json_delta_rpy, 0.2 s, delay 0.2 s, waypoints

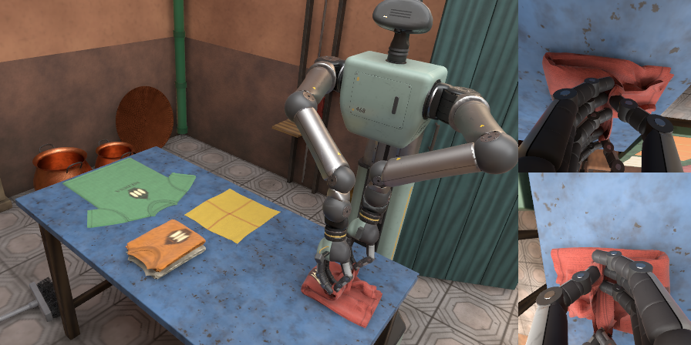R 589 157 875, 16 19 -97, 11 -98 -18, 3, tips 0 -15 143, 23 -6 144, 0 6 147, -23 -2 144. L 463 154 873, 30 -2 -95, -7 100 -4, 1, tips 0 15 144, 23 2 145, 0 -3 147, -23 5 145. Base. Camera 1434 511 1716, -70 -53 -48, -63 77 6

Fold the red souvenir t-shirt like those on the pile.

{"right": {"position": {"x": -1.2, "y": 8.9, "z": -5.7}, "rotation": {"roll": -0.4, "pitch": 0.3, "yaw": 0.0}, "grip": 0.00, "thumb": {"thumb_x": 0.0, "thumb_y": 6.3, "thumb_z": -2.5}, "index": {"index_x": 0.0, "index_y": 0.5, "index_z": 0.4}, "middle": {"middle_x": 0.0, "middle_y": -6.7, "middle_z": -2.7}, "ring": {"ring_x": 0.0, "ring_y": -0.5, "ring_z": -0.1}}, "left": {"position": {"x": -1.5, "y": 8.3, "z": -5.6}, "thumb": {"thumb_x": 0.0, "thumb_y": -6.3, "thumb_z": -2.1}, "index": {"index_x": 0.0, "index_y": 2.0, "index_z": -1.0}, "middle": {"middle_x": 0.0, "middle_y": 6.5, "middle_z": -2.6}, "ring": {"ring_x": 0.0, "ring_y": 0.5, "ring_z": -0.2}}, "base": {"forward": 0.3, "left": -0.5, "turn_left": 0.0}}
